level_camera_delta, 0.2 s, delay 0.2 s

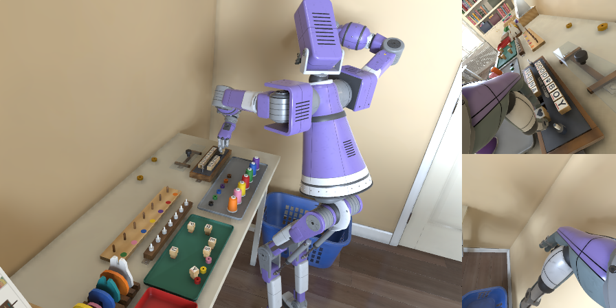R 421 452 1816, 0 100 0, -59 0 80, 96, tips 15 -12 123, 21 106 124, 4 106 125, -13 107 122. L 21 838 1557, 0 100 0, 32 0 95, 9, tips 15 -29 124, 15 -60 126, 7 -45 63, -10 -43 55. Base. Camera 893, 4 48 87, 100 -8 0

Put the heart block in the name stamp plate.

R500500500 L500509500500500500491t502482494i503518494m500500500r500500500 B500500500
